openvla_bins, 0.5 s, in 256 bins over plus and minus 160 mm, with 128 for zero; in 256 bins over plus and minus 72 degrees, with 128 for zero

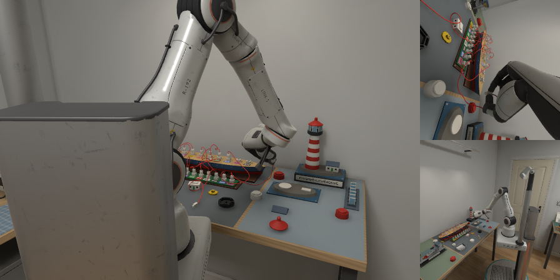R 212 74 1141, 43 52 74, -67 -37 64, 0, tips 25 52 154, 26 80 157, 9 64 88, -15 62 79, -32 60 72. Base. Camera 534, -2 -96 -29

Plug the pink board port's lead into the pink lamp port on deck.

117 101 140 132 124 121 0 128 128 128 128 128 128 128 128 128 128 128 128 128 128 128 128 128 128
